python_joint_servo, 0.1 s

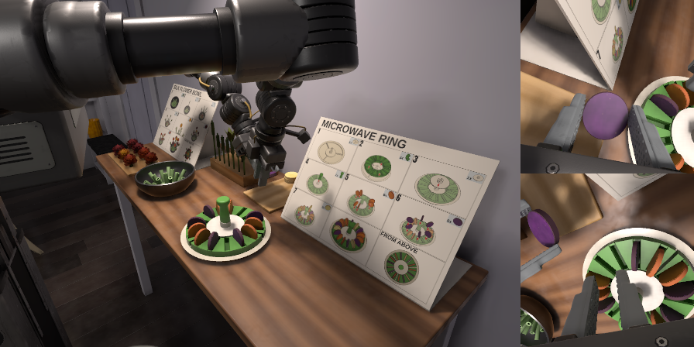R joints 93 17 -107 99 -56 6 -6, 497 -41 146, -6 32 -95, -4 -95 -32, 20. L joints 83 29 -110 98 -26 -2 -95, 557 38 120, 18 -65 -74, -94 -33 6, 45. Torso joints 808. Base. Camera 206 -695 497, 37 83 -43, 91 -42 -4
right.servo_j([1.623, 0.305, -1.870, 1.730, -0.971, 0.110, -0.098])
right.gripper.move(0.020)
left.servo_j([1.457, 0.504, -1.922, 1.707, -0.447, -0.043, -1.664])
left.gripper.move(0.045)
torso.move(0.808)
base.move(0.000, 0.000, 0.000)

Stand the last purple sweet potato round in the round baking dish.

right.servo_j([1.609, 0.383, -1.826, 1.717, -0.892, 0.188, -0.224])
left.servo_j([1.412, 0.590, -1.893, 1.773, -0.327, 0.004, -1.777])
left.gripper.move(0.044)
